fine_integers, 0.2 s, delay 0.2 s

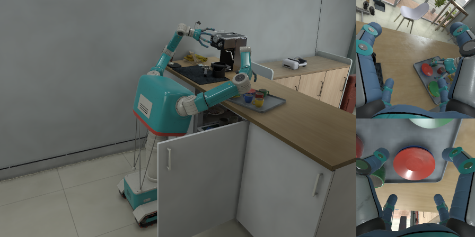R 572 -183 951, 23 5 -97, 52 84 17, 98, tips 0 -55 123, 56 0 123, 0 56 123, -56 0 123. L 492 162 1179, 84 -48 -25, 10 -31 95, 120, tips 0 67 123, 66 0 123, 0 -66 123, -67 0 123. Base. Camera -810 -1712 1618, 44 79 -43, 88 -48 3
57209,-18291,95081,8185,28083,1682,9777,0,-5537,12293,5551,0,12296,0,5580,12311,-5589,0,12280,49243,16244,117919,17516,7710,8880,11969,0,6674,12315,6631,0,12339,0,-6635,12310,-6672,0,12327,0,0,0

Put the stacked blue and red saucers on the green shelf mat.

57093,-18236,95133,8176,28069,1669,9853,0,-5532,12285,5584,0,12293,0,5613,12308,-5622,0,12277,49094,16306,117968,17502,7706,8889,11990,0,6667,12319,6662,0,12330,0,-6668,12301,-6626,0,12319,23,-68,109
